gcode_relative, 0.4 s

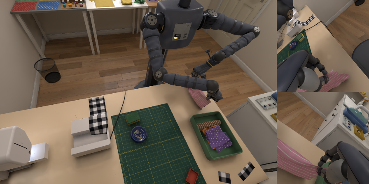R 528 121 897, 0 0 -100, 3 100 0, 0, tips 17 39 123, 20 54 124, 7 45 62, -10 43 56, -22 42 51. L 305 128 898, 1 1 -100, 2 100 1, 0, tips 15 -40 123, 18 -54 124, 7 -45 63, -10 -43 56, -22 -42 51. Base. Camera 874 -573 1677, -54 23 -81, 28 96 8

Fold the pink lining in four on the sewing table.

T1 G91 G1 X0.0 Y-17.5 Z-10.1
T2 G91 G1 X-0.5 Y-17.6 Z-10.4 A-0.3 B-0.3 C0.0 S0.5
